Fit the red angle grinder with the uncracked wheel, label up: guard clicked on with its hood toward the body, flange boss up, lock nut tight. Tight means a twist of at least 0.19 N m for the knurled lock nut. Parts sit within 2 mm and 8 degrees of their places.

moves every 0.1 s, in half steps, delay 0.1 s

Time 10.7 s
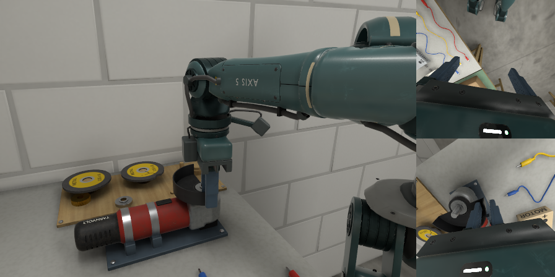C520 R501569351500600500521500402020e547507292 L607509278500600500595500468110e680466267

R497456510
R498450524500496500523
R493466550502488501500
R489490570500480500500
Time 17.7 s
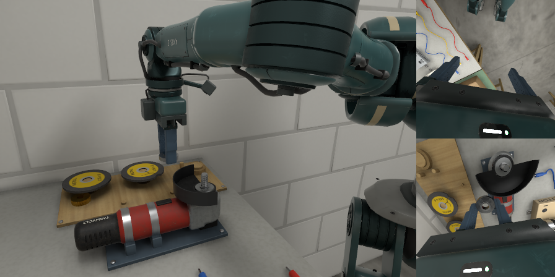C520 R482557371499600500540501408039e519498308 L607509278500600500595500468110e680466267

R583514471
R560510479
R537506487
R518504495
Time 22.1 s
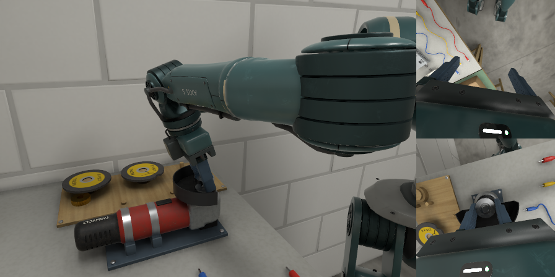C520 R499569366528595512540500408039e529509300 L607509278500600500595500468110e680466267

hold
R500500500500500500511
hold
hold
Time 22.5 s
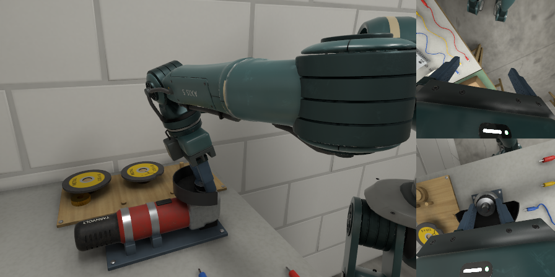C520 R500569366528595512540500408050e529509300 L607509278500600500595500468110e680466267

hold
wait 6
R500486500
R498470501
R490450508
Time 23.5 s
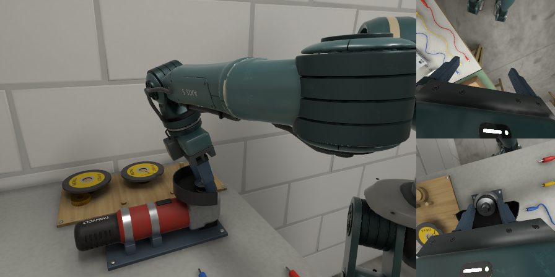C520 R499567366528595512540500408050e529508300 L607509278500600500595500468110e680466267

R475440516500502500540
R446452529499502504540
R422474543498502508540
R405490553495502509540
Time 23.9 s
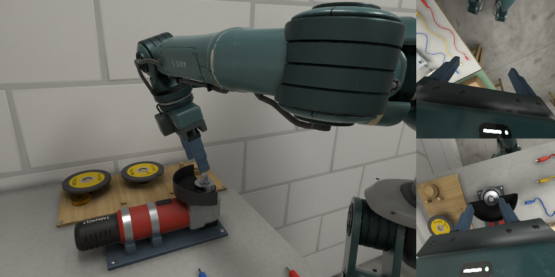C520 R494558369527595512539500408060e524504303 L608509277500600500595500468110e680466267

R398498553495502511540
R396502552497500512500
R396502554497502512500
R396502554496502514500
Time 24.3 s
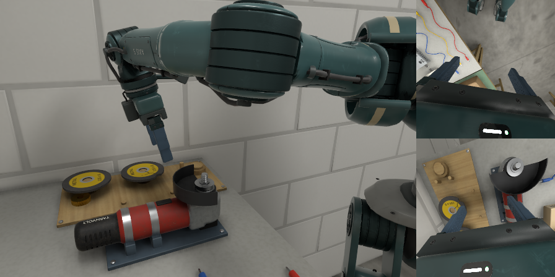C520 R473556380521597509538500407096e509502318 L607509278500600500595500468110e680466267

R396504554494502513500
R394506554496502514500
R396514554496502514500
R401536550496500514500
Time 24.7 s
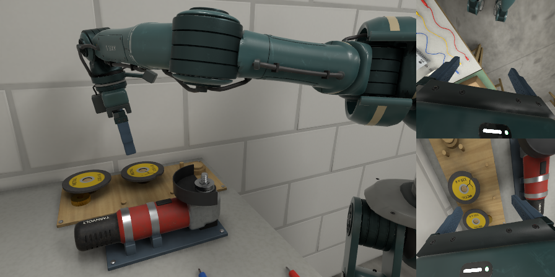C520 R451557392513599505536500407109e498502337 L607509278500600501595500468110e680466267

R414560543494500513500
R436578528494502513500
R461584514496502514500
R481568503497502512500
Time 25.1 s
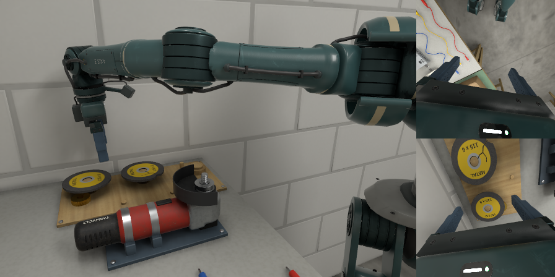C520 R434567401505600501535499406109e492507357 L607509278500600500595500468110e680466267

R494542500
R500520500
hold
hold
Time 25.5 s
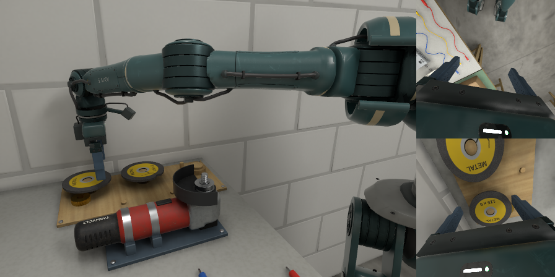C520 R432578402500600500534500406109e492510359 L607509278500600500595500468110e680466267

hold
hold
R499510498500496500500
R499520496500494500500
R499530496500494500500
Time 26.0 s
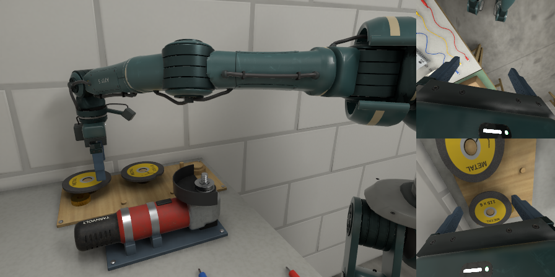C520 R431579401500600500536500407109e492511359 L607509278500600500595500468110e680466267

R497532495499494502500
R495528495
R491520495
R489512495
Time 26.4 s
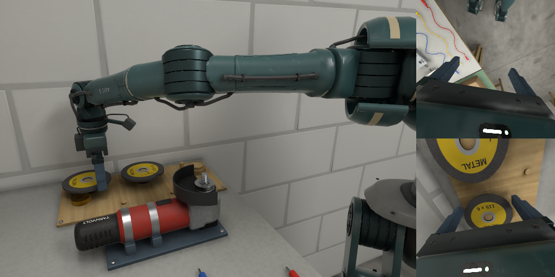C520 R431584400500600500539500408109e492513359 L607509278500600500595500468110e680466267

R488504497
hold
R498500499500500500460
R500500500500500500460
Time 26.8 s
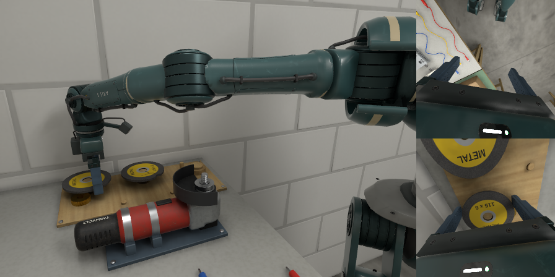C520 R429586400500600500539500408110e492514361 L607509278500600500595500468110e680466267

R500498500500500500490
R500498500500500500490
R501498498500500500490
hold
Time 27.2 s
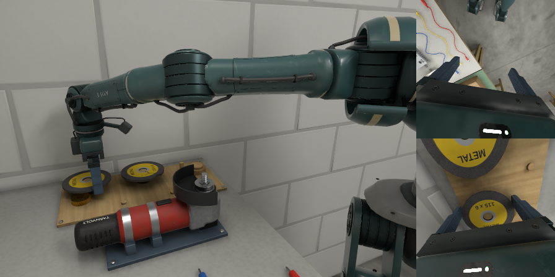C520 R429586400500600500539500408108e492514361 L607509278500600500595500468110e680466267

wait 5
R500498500
hold
hold
R500490500
R500482500
R500470500
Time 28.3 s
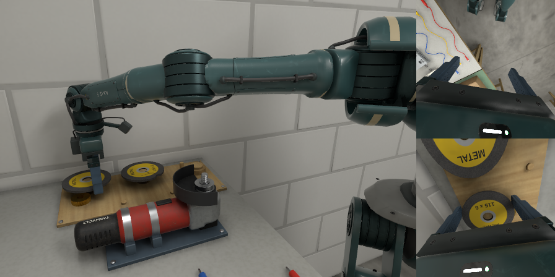C520 R429585400500600500539500408108e492514361 L607509278500600500595500468110e680466267

R502456501
R502430499
R509408498
R527402491
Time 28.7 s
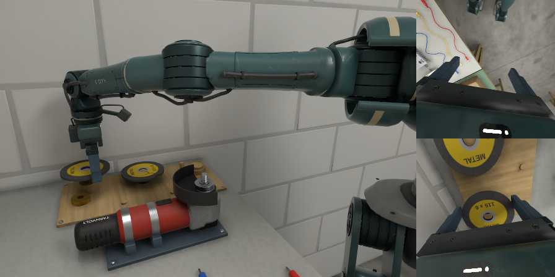C520 R429576399500600500539500408108e492510359 L607509278500600500595500468110e680466267

R548410482
R575436469
R596468460
R606492454
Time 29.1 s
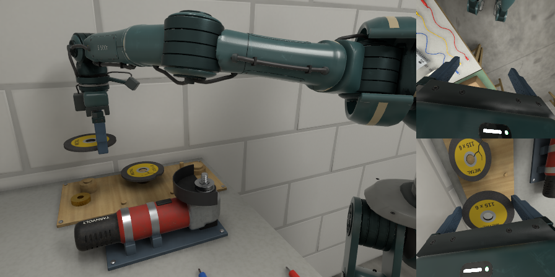C520 R438558396499600500539500408108e495500346 L607509278500600500595500468110e680466267

R608506453
R610512455
R610514455
R608514455499500498500
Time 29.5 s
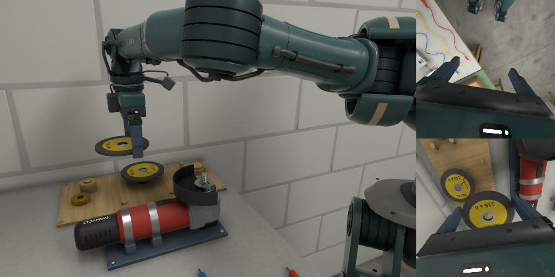C520 R461558386499600500539501408108e505497325 L607509278500600500595500468110e680466267

R610514453
R610514455
R610514455
R603512458
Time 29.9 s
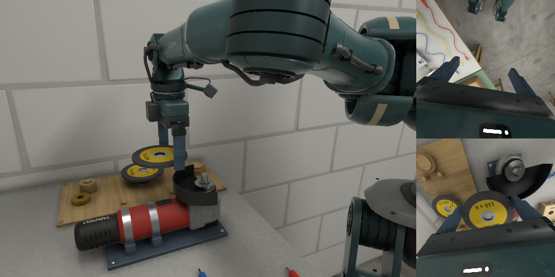C520 R483560377499600500539500408108e518496311 L607509278500600500595500468110e680466267

R591512463
R568510473
R544508483
R521504493
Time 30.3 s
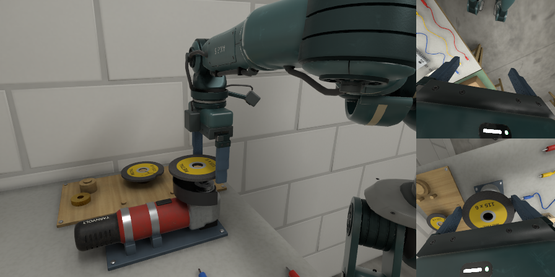C520 R502562369499600500539501408108e531496301 L607509277500600500595500468110e680466267

hold
hold
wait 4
R500500500
hold
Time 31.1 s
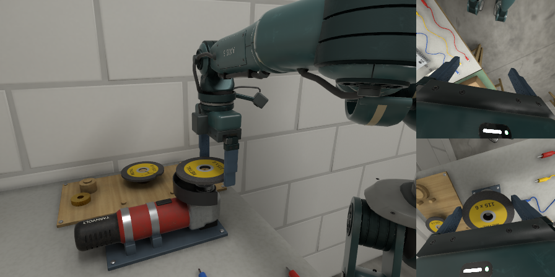C520 R504563368500600500539500408108e533496299 L607509278500600500595500468110e680466267

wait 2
R500508500498498499500
R498516499
R498520499
R498520499
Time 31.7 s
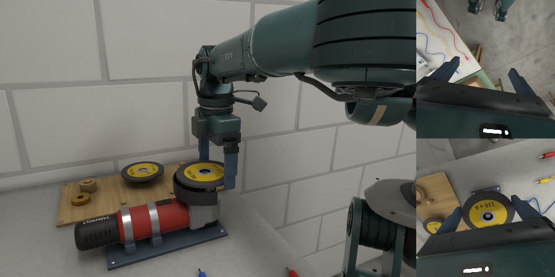C520 R504565368500600500540499408108e532497300 L607509278500600500595500468110e680466267

R500516500
R500512500
R500508500
R500506500
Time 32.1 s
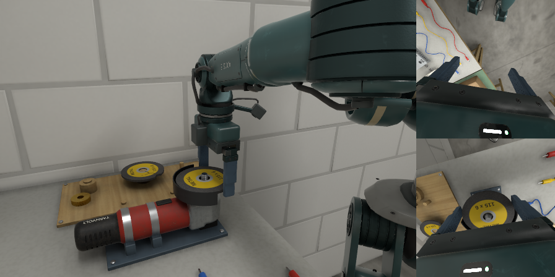C520 R504568368500600500540499408108e531499300 L607509278500600500595500468110e680466267

hold
hold
hold
R500500500500500500510
hold
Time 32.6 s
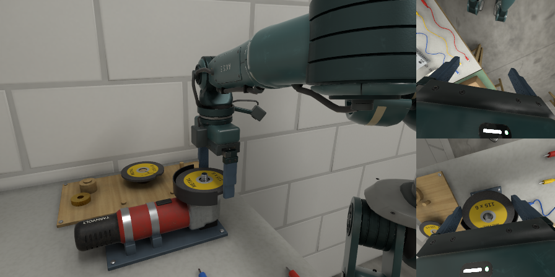C520 R504569369500600500540500408108e531499300 L607509278500600500595500468110e680466267

hold
R502498501
R508494502
R514488504
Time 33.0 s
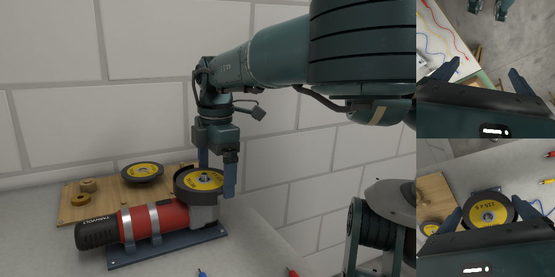C520 R504569369500600500540500408110e531499300 L607509278500600500595500468110e680466267

R513468506
R503450505
R477448508
R451458512500496500460
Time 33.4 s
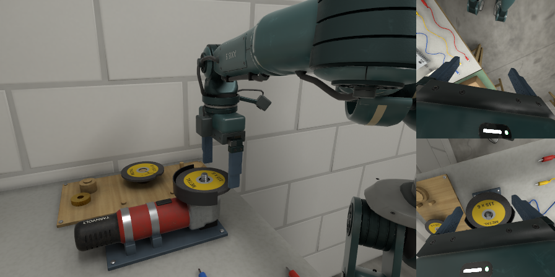C520 R506562369500600500540500408110e532496300 L607509278500600500595500468110e680466267

R423476516500490500460
R402492519502482501460
R393500520502478501460
R391500520500476500468
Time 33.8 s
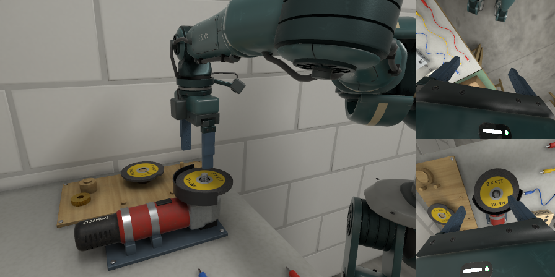C520 R491557372500600500546500411090e524494305 L607509278500600500595500468110e680466267

R393500520500478500500
R390500522499478502500
R390500522499476502500
R393500520499476502500
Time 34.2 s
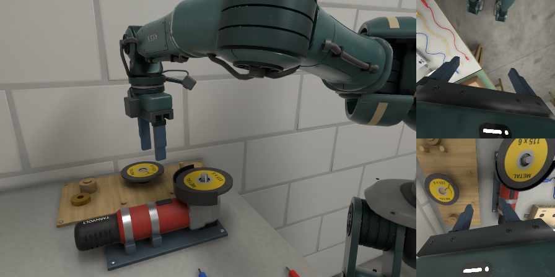C520 R468557377501600500560499420058e512495316 L607509278500600500595500468110e680466267

R391502520501478502500
R391504520501478502500
R393512520499476502500
R397524520499476502500
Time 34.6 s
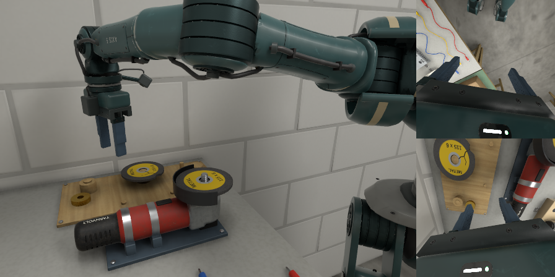C520 R446557381501600500573500431058e502497331 L607509277500600500595500468110e680466267

R408550516499478502500
R426574511501478502500
R453586506499478502500
R476584504499480502500
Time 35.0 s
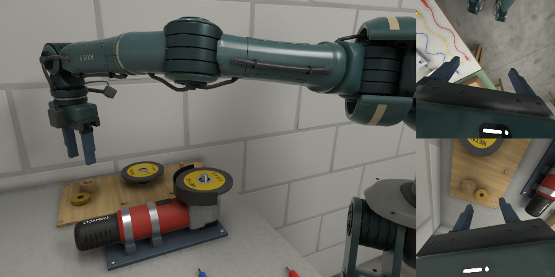C520 R427566384501600500583499444058e494505350 L607509278500600500595500468110e680466267

R491564502499486502500
R496540499499492502500
R499518498
R500506500
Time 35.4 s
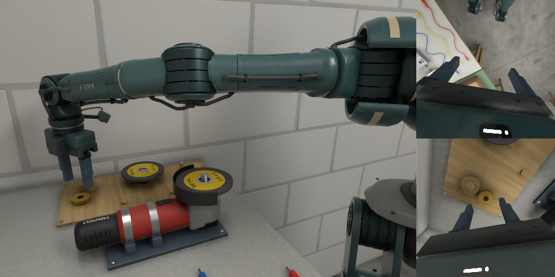C520 R424579385500600500588500453058e492512355 L607509278500600500595500468110e680466267

hold
hold
hold
R501510498
R499524498
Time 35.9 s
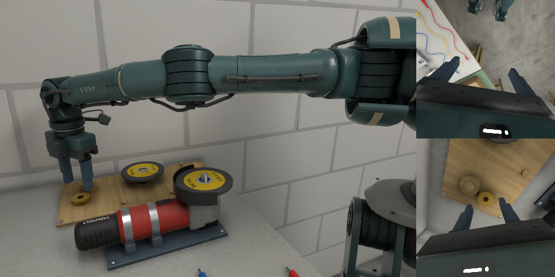C520 R424580385500600500588500453058e492513355 L607509278500600500595500468110e680466267

R499538498
R500544500
R500536500
R500522500500500500460
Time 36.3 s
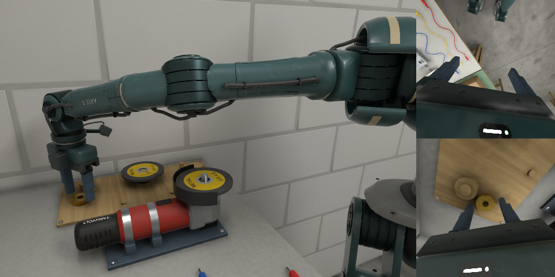C520 R424588385500600500588500453058e492516357 L607509278500600500595500468110e680466267

R500512500500498500460
R500506500500498500460
hold
hold
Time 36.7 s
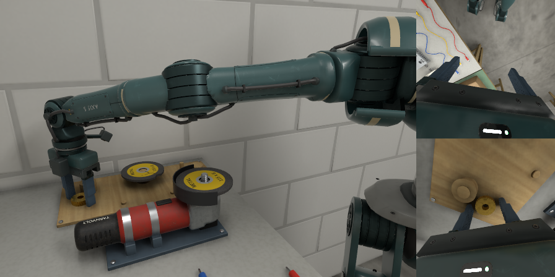C520 R424591385500600500589500454058e492518358 L607509278500600500595500468110e680466267

R500500500
R500500500500500500460
R500500500500500500460
R500500500500500500490
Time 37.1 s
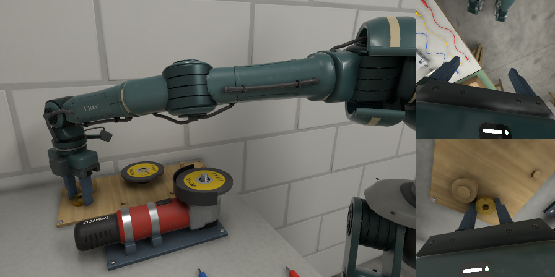C520 R424591385500600500589500454041e492518358 L607509278500600500595500468110e680466267

R500500500500500500490
R500500500500500500490
hold
R500498500
R500488500
R500472500500498500500
R500446500500484500500
R502424501500466500500
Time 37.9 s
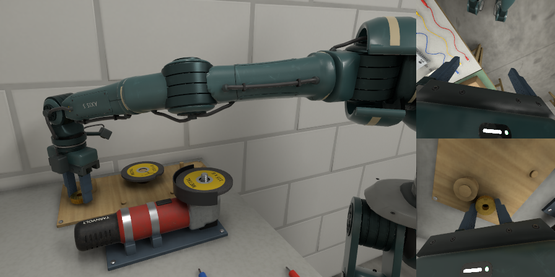C520 R424588385500600500589500454040e492517357 L607509278500600500595500468110e680466267

R502412501501436498500
R506410500501410498500
R518412497501398498500
R535418493500396500500
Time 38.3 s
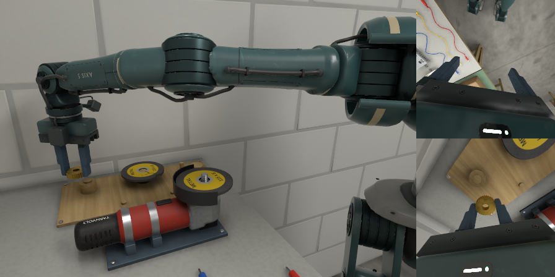C520 R425571385500600500600500497040e493507354 L607509278500600500595500468110e680466267

R558434487500392500500
R574456481501394498500
R585478478501394498500
R591496477501392498500
